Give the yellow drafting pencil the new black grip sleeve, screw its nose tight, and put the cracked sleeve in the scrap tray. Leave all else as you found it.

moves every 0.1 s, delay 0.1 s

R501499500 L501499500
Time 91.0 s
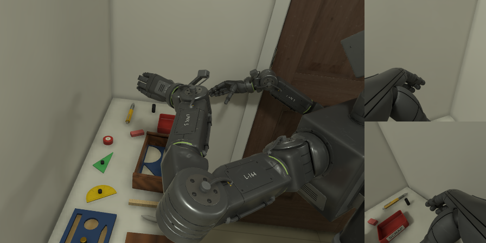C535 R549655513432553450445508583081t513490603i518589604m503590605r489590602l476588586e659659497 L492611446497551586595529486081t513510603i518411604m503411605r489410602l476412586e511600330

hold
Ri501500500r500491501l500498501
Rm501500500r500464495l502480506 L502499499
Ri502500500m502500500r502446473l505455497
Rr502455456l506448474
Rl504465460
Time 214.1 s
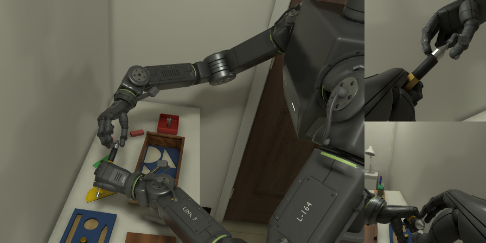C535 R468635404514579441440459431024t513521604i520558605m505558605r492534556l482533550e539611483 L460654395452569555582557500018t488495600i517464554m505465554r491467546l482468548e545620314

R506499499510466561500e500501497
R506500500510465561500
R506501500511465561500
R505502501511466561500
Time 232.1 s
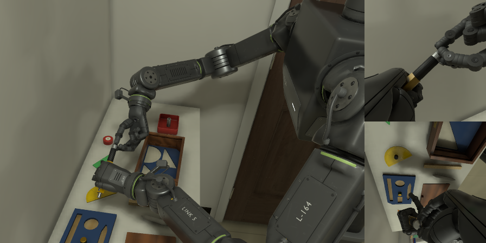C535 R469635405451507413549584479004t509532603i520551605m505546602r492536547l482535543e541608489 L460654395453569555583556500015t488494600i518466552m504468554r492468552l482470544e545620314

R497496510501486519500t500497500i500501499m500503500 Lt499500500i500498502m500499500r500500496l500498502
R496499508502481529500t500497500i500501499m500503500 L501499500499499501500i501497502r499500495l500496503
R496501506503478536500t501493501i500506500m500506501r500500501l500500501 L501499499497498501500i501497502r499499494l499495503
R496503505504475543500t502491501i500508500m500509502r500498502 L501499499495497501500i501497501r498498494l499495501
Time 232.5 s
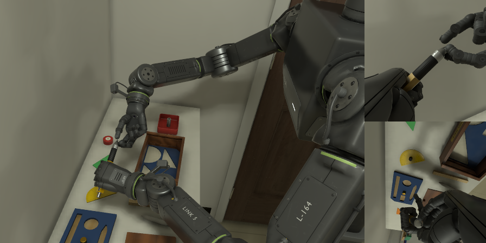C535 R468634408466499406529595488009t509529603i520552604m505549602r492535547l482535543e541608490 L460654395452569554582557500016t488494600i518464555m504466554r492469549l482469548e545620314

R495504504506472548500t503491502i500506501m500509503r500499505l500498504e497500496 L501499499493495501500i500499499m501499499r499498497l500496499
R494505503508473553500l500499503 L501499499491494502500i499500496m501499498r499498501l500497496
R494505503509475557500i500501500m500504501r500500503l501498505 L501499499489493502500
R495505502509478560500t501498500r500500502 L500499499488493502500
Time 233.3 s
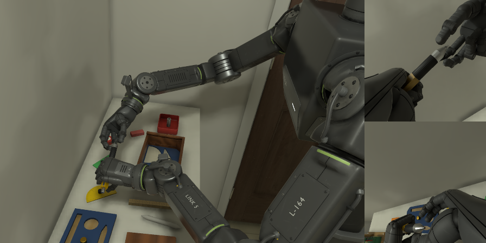C535 R466639409518523404415552496029t512519604i520560605m505560605r492534554l482533550e544612488 L460654394442577527579561499016t488495600i517465554m504467554r492470551l482470546e543621317

R500504492526488552500 L500499499487492502500r501499502l500497495
R501503491530491544500 L500499499487492502500i500498499m500499499r499499497l500496498
R502502490532494535500 L501499499488492502500
R501500489535497524500 L501499499489493502500i499498501m502501498r498500495l500496504
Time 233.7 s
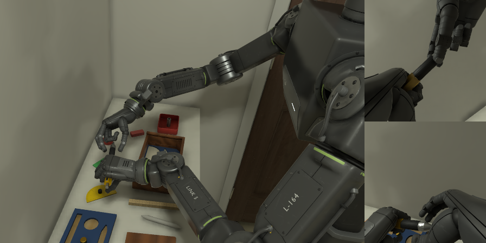C535 R465642407506563423400498491029t513519604i520560605m505560605r492534555l482533550e546613488 L459654393437578508578563497017t488495600i518466553m504466555r493468553l483470543e542623322

R500500490536499514500 L501500499491494501500i499498502m502501498r498500496l499496503
R499499491537502509500 L500500499493495501500t499500500i498497502m502501497r498500494l499495503
R500499491536503507500 L500500499495496501500i499498500r498499493l499495501
R501498492532504507500 Li500499498m500500498r499498494l499496499
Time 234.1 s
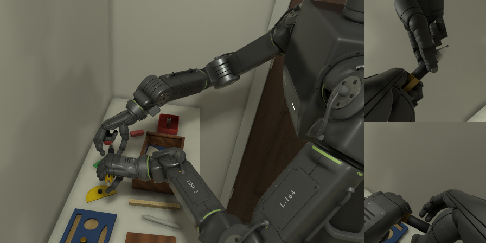C535 R464643405494590458402486485029t513519604i520560605m505560605r492534555l482533550e543614483 L459654392436577495577564496017t488495600i516463555m506467553r491469548l482468548e541624326

R502498493527503506500 Li501501496m499499500r500499497l500497496
R502497496517502504500
Lt501499500i502502498m498498504r502501508l502501495
R501499500503501500500 Li502502498m498498505r503501509l502501495
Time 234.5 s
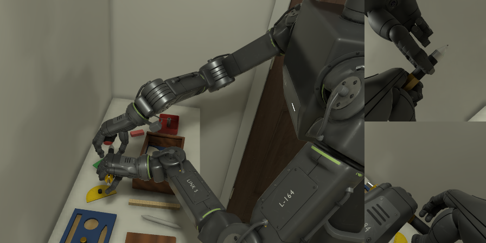C535 R464643403488598486402486484029t513519604i520560605m505560605r492534555l482533550e537613475 L459654392436576493576564495017t487495600i517464554m505467552r491468545l482468547e541624327

Lt501500500i502502498m498497505r503500509l502500494
R501500500500500500500 Li500501498r501498507l501498494
Rt500503500i500499500m501498500 Li499499499m500500499r499499501l500497497
R502500500501500500500t500508500i500493500m501493500 Li497497501m501502497r498500496l499496500
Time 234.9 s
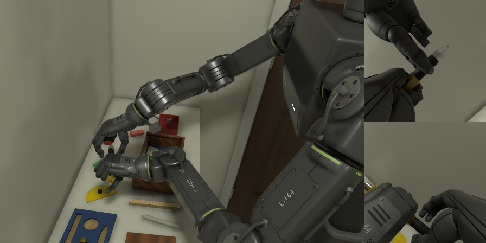C535 R464643403488598488402486485029t513519604i520560605m505560605r492534555l482533550e536612474 L459654392436576493576564495017t489495600i519467552m503464558r494468555l483471543e541624327

R503501500t500502500i500498500m500499500e498497500
R503501500501501500500t501507499i499497500m500498500r500500499l500500499
Rt500503500i500498500m500497500r499500500l501500500 Lt499500500i501500500m501501498r499500496l500498501
Ri500496500 Li503500499m501501497r499499495l499497501
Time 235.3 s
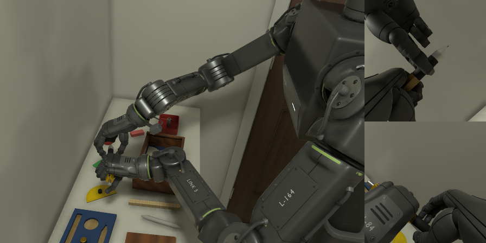C535 R464643403488599489402486485019t513525604i520556605m505557605r492534555l482533550e536612474 L459654392436576493576564495017t489495600i516464554m504466555r492469551l482470545e541624327

R501499500t500502500m500496500r500500501 Lm502500497r499498494l499496501
Rt500502500i500496500m500496500 Li503500499m502500497r499497494
Rt500506498i499498499m500498499r500500499l500500499 Li502500498m501499498l500496499
Rt501512496i499495498m499495498r500500498l500500498 Li500500497m499498499r500498500l500497497
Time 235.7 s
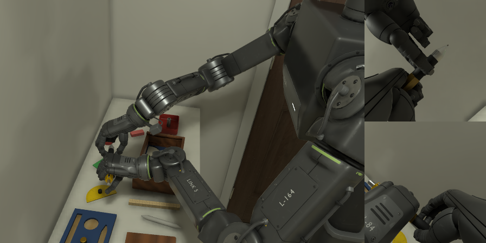C535 R464643403488599489402486485013t513527604i520552605m506552605r492534556l483533550e536612474 L459654392436576493576564495016t488495600i519465554m506467552r491468546l482468548e541624327

Rt502517494i499494498m499494497
Rr500500497l501500498
R501499500i499493498m500494497l501500498 Lt513503503i497504511m499501517r501504516l503504507
Rt501514495m500493497r500500498 Lt525498505i498499535m499480547r499494545l502499530
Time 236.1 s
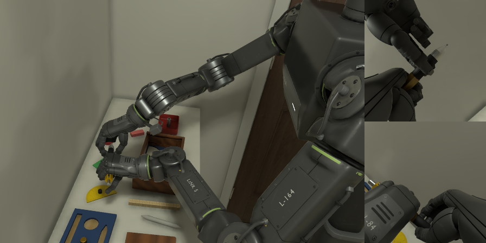C535 R465643403488599489402486485008t513530603i520551605m505551604r492534553l483533548e536612474 L459654392436576493577564496017t488495600i519465552m505466552r491468546l482468547e541624327

Rr500500498l500500498 Lt523495504i499475551m498465551r498477554l495479543
Ri499493498r500500498l500500498 Lt514498502m499469536l493473535
R501499502t500504499m500499500r500500498 L501499499i501468520m499478511r498465516l493461516
R498500509t500501500i499496499m500501501r500500498l500500498 L503498492t501497500i499482504m500492502r500481503l498476503
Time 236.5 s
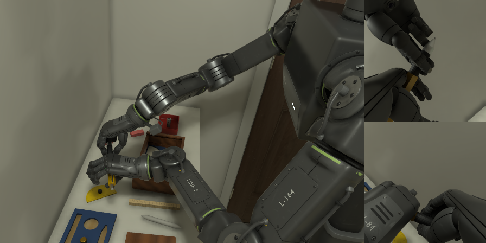C535 R464643403488599489402486485000t513536602i519548604m505545602r492533550l482533546e536612474 L459654392436576493577564496039t512493605i518445604m503438605r490449601l478451590e541624327

R495502520t500502500r500501498 L506497482m500495500
R492505534l500501499 L512492470r500495500l500494500
R490508546t500499501i500499500m500502501l500501499 L518487462r500497500e512488460
R492510556501501500500t500497501i501501501m500503502r500501500l500501500 L524480462
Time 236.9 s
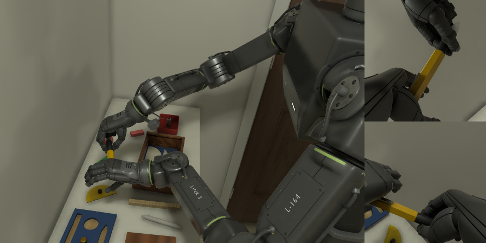C535 R462645412488599489402487485000t512535603i519547604m505546603r492534548l482533544e537611478 L461653384436576493577564495045t512490605i518432605m503432605r490433602l477430592e543623322

R495512561501502499500 L527476466
R498514564501503499500m500501501r500501501l500500501e518490538 L524477475499500500500
R500515565501504499500t501500500r500500502l500500502e519488537 L518482483
R501516564501504499500t501500500 L511490491
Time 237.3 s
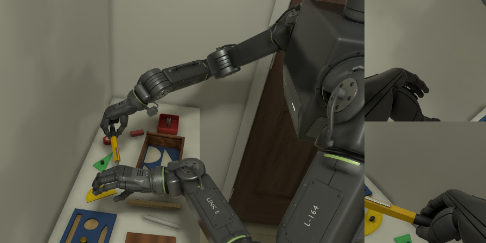C535 R461649433489599490402488487003t512532603i520548605m505548604r492535549l482534544e544609491 L469645373436576493577564495045t512490605i518432605m503432605r490432602l476429592e548618307

R501516564501504499500t500499500r500499502
R501516564501503498500i500501500m500501500l501500502
R501516564501503498500t500498500r500500502 L501499500
R501515563501504498500
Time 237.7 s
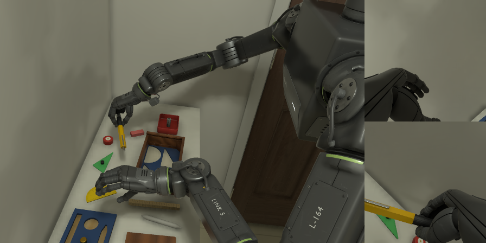C535 R462656456490599491401490492005t513531604i520549605m505549604r492534551l482534547e551605502 L471643371436576493577564495045t512490605i518432605m503432605r490432602l476429592e549616304

R501515563501504499500r500500502l500499501
R501515563501504499500t501504500i500498500m500499500
R501515563501504499500t501508498i499496499m500496499r499500499l500500499
R501515563501503499500t501513496i499494498m500494498r499500498l500500498
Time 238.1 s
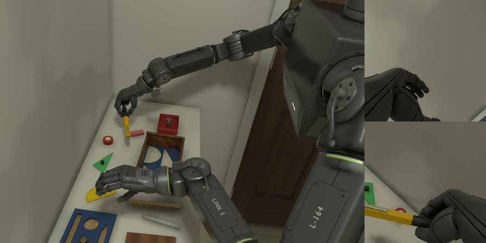C535 R463661479492599493400491496005t513531604i520549605m505549604r492534553l482533548e557600510 L471643371436576493577564495045t512490605i518432605m503432605r490432602l476429592e549616304

R501515563501504499500t501508498i499496499m500497499e501486510
R501515563501504499500t500502499i500498499m501500500r500500498l500500498
R501514564501504499500t500497501m500502501r500500498
R501515563501503499500i500499500r500501498l500501499
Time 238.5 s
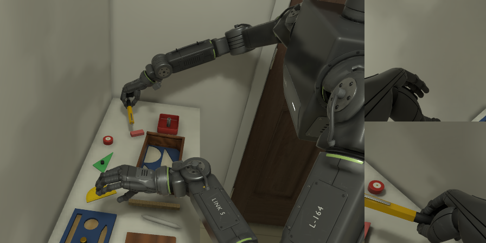C535 R464667502493600493400493500000t513536603i520547604m505545603r491534551l482533546e558596513 L471643371436576493577564495045t512490605i518432605m503432605r490432602l476429592e549616304

R500518560501503499500t500498501i500501500r500501500
R498527545501503499500t500498501i500501501m500501501r500500501l501500501
R496535527m500501501r500500502l501500502
R497535510t500497500i500501500m500503500r500499502
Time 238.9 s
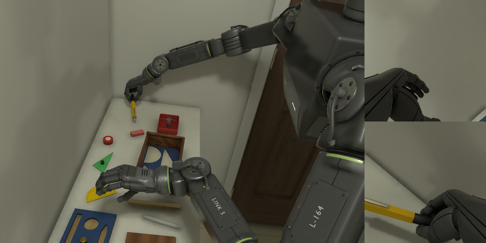C535 R464675522494600494400495504002t513533604i520548605m505547605r492535550l482534545e554596511 L471643372436576493577564495045t512490605i518432605m503432605r490432602l476429592e549616304

R499527501i500501500m500502500r500500502l500500502
R500516497t500498500r500500502l500499502
R501506497501500500500
hold
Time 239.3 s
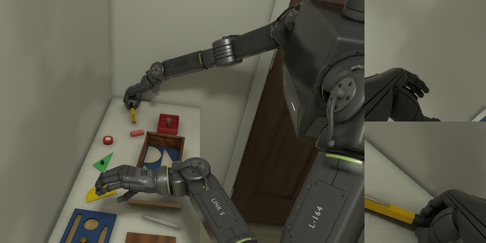C535 R463684523495600494400495504006t513531604i520549605m505549605r492534553l482533548e547603500 L471643371436576493577564495045t512490605i518432605m503432605r490432602l476429592e549616304

R501500498r500500501
hold
hold
Rl500500501
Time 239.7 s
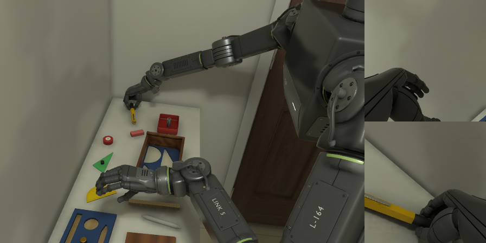C535 R463684523495600495400495504006t513531604i520549605m505549605r492534554l482533548e546603500 L471643371436576493577564495045t512490605i518432605m503432605r490432602l476429592e549616304

hold
hold
Rt500498500i500501500m500501500
Rt500494501i500505501m500505501r500500501
Rt500490501i500509500m500509500
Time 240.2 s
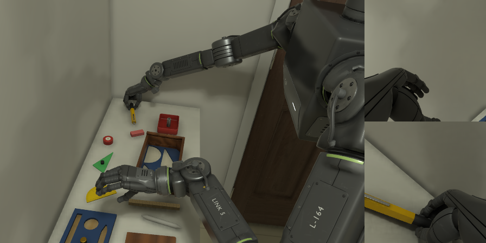C535 R463684523495600495400495504007t513530604i520550605m505550605r492534554l482533549e546603500 L471643371436576493577564495045t512490605i518432605m503432605r490432602l476429592e549616304

Rt500489501i500509500m500509500l501500501
Rt500489501m500507500
Rt500489501
Rt500490501m500501500
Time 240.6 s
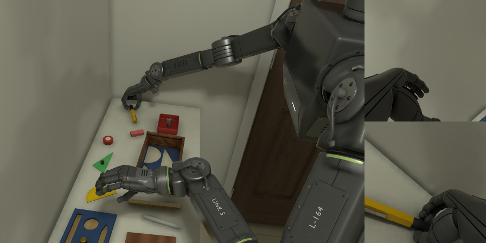C535 R463684523495600495400495504023t513523604i520559605m505559605r492534555l482533550e546603500 L471643371436576493577564495045t512490605i518432605m503432605r490432602l476429592e549616304

hold
Rt500492500
hold
R502496499t499494500
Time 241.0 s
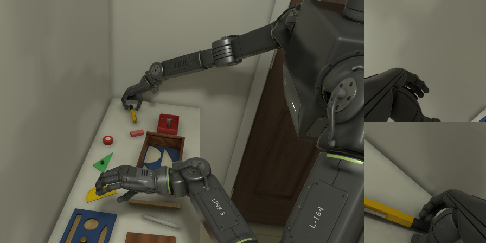C535 R463684523495600495400495504029t513518604i520559605m505560605r492534555l482533550e546603500 L471643371436576493577564495045t512490605i518432605m503432605r490432602l476429592e549616304

R502488499t499496501
R504476499500500498500t499500501
R509465499500499494500t500504500
R517460498500499489500t500505500
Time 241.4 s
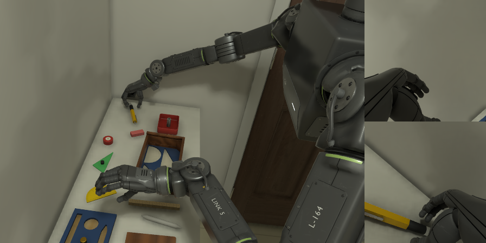C535 R463679523496600495400496504033t512514605i520559605m505560605r492534555l482533550e549601504 L471643371436576493577564495045t512490605i518432605m503432605r490432602l476429592e549616304

R524461498499499484500t500504500
R527465499500500482500
R527468499500499481500
R523474499500499484500
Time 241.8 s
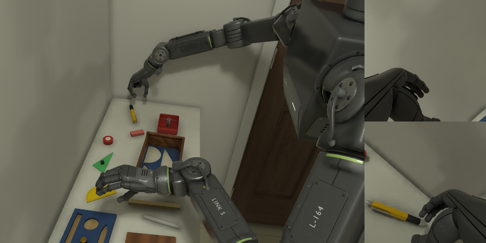C535 R472666523514599495401515503029t512518605i520559605m505560605r492534555l482533550e555591515 L471643371436576493577564495045t512490605i518432605m503432605r490432602l476429592e549616304

R518479499499499487500
R512486499499500492500
R506492499500500495500
R503497499
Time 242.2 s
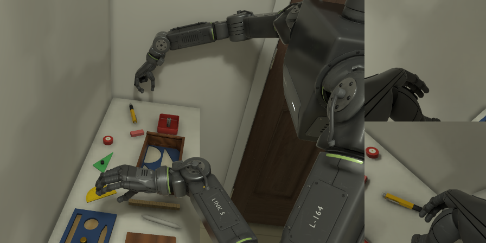C535 R478660522528596494404528502028t512519605i520559605m505560605r492534555l482533550e557585518 L471643371436576493577564495045t512490605i518432605m503432605r490432602l476429592e549616304

hold
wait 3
R500499498
hold
hold
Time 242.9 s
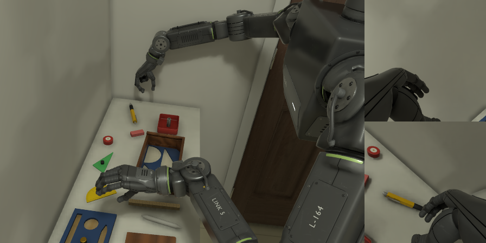C535 R478660522530595494405530502028t512519605i520559605m505560605r492534555l482533550e557585518 L471643371436576493577564495045t512490605i518432605m503432605r490432602l476429592e549616304

hold
hold
hold
hold
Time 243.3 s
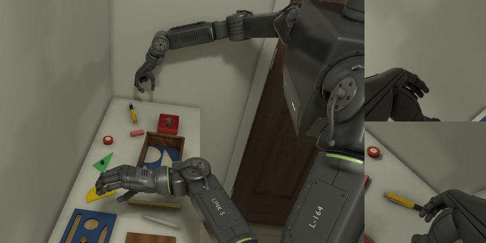C535 R478660522530595494405530502028t512519605i520559605m505560605r492534555l482533550e557585518 L471643371436576493577564495045t512490605i518432605m503432605r490432602l476429592e549616304

hold
hold
hold
hold
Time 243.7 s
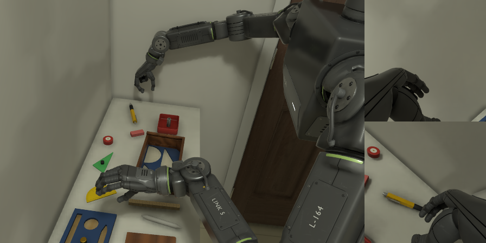C535 R478660522530595494405530502028t512519605i520559605m505560605r492534555l482533550e557585518 L471643371436576493577564495045t512490605i518432605m503432605r490432602l476429592e549616304

done
